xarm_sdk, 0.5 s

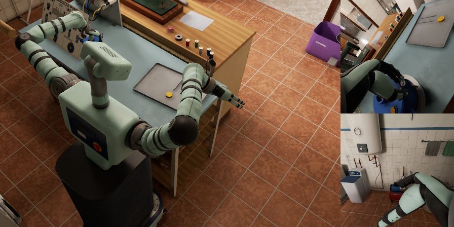R 370 -391 479, 68 -20 -71, -26 -96 2, 81, tips 13 -10 103, 18 89 104, 3 90 105. L 406 494 244, -17 4 -98, -96 24 18, 25, tips 13 -20 105, 20 -58 105, 6 -58 105. Base. Camera -447 -715 1438, 49 38 -79, 63 -78 1
right.set_servo_cartesian([369.9, -391.3, 479.5, 178.6, -44.8, -14.4])
right.set_gripper_position(850)
right.move_thumb(12.6, -10.3, 103.3)
right.move_index(17.8, 89.0, 104.3)
right.move_middle(3.4, 89.7, 105.3)
left.set_servo_cartesian([406.2, 493.7, 243.7, 169.7, -0.2, -103.9])
left.set_gripper_position(263)
left.move_thumb(12.5, -20.3, 104.7)
left.move_index(19.8, -57.7, 105.0)
left.move_middle(5.7, -58.0, 105.4)
base.move(0.0, 0.0, 0.0)

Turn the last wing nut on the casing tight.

right.set_servo_cartesian([369.6, -392.3, 479.5, 178.7, -44.8, -14.4])
left.set_servo_cartesian([404.6, 491.9, 244.4, 169.9, 0.0, -146.3])
left.set_gripper_position(269)
left.move_thumb(12.5, -20.4, 104.7)
left.move_index(20.5, -58.4, 106.0)
base.move(0.1, 0.0, 0.0)
